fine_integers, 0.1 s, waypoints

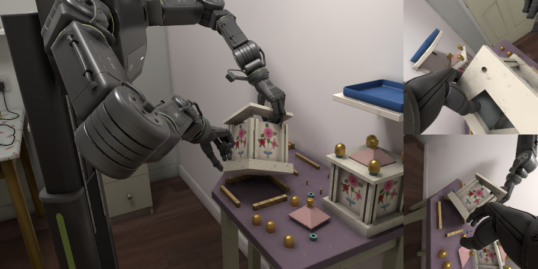R 332 -87 160, 39 -3 -92, 35 93 12, 33, tips 12 17 105, 20 62 105, 5 62 105, -8 34 56, -17 33 50. L 470 106 196, 3 1 -100, -67 74 -1, 26, tips 12 -19 104, 19 -55 103, 5 -60 106, -8 -33 55, -18 -33 50. Base. Camera 352 -877 555, -8 92 -37, 100 6 -6
33206,-8705,16006,5246,26908,678,3257,1219,1651,10476,2000,6176,10547,530,6162,10491,-795,3414,5577,-1750,3320,5013,47030,10603,19611,-11114,29032,-2,2552,1226,-1902,10428,1926,-5468,10346,516,-5959,10555,-822,-3345,5484,-1760,-3258,4990,0,0,0

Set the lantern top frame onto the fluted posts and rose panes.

33309,-8732,15963,5247,26908,680,3193,1226,1653,10480,1997,6173,10546,525,6160,10490,-796,3413,5583,-1732,3322,5021,46995,10013,19286,-11060,29173,-473,3981,1212,-1885,10440,2361,-8449,10440,514,-5978,10560,-839,-3367,5538,-1704,-3249,4993,22,69,2
